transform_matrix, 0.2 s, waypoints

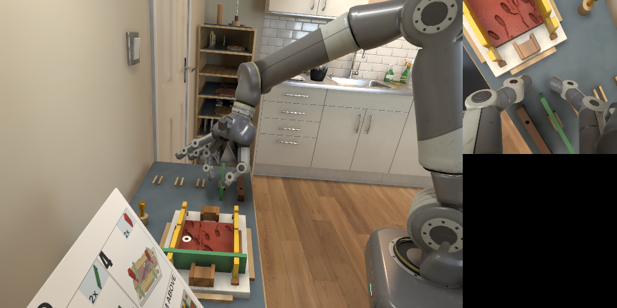R 566 -52 115, 15 35 -92, 97 -21 8, 24, tips 0 -25 176, 30 124 157, 0 23 178, -30 124 157. Base. Camera 327 604 488, 28 -87 -40, -94 -34 8
matrix: 0.161 0.975 0.154 0.566 0.912 -0.206 0.354 -0.052 0.376 0.083 -0.923 0.115; gripper: 0.024; thumb: 0.000 -0.025 0.176; index: 0.030 0.124 0.157; middle: 0.000 0.023 0.178; ring: -0.030 0.124 0.157
base: 0.000 0.000 0.000

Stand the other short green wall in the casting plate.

matrix: 0.016 0.995 0.097 0.575 0.909 -0.055 0.413 -0.084 0.416 0.082 -0.905 0.112; gripper: 0.025; thumb: 0.000 -0.024 0.176; ring: -0.030 0.124 0.158
base: 0.000 0.000 0.001
